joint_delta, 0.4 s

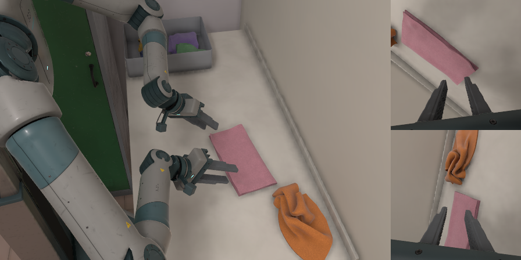R joints 32 52 -84 122 -21 -66 2, 543 -241 112, 83 6 -56, -56 -4 -83, 40. L joints 58 10 -102 107 16 -95 -29, 551 -37 118, 63 4 -77, -59 67 -45, 40. Torso joints 936. Base. Camera 258 -855 1029, 20 65 -73, 95 -30 -1

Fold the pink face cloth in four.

L465498577482528497804500 B500500500
